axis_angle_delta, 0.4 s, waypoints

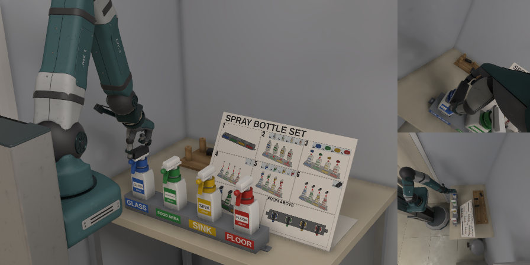R 468 153 192, -1 22 -97, 100 1 0, 37, tips 17 13 124, 15 84 125, 6 45 63. Base. Camera -714 -945 889, 74 55 -38, 58 -81 -4

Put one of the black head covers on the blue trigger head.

position: -0.1 0.0 -0.1; rotation: -0.18 0.97 0.14 0.6; gripper: 4.0; thumb: 0.0 -0.3 0.0; index: 0.0 0.4 0.0; middle: 0.0 0.0 0.1
base: 0.0 0.0 0.0
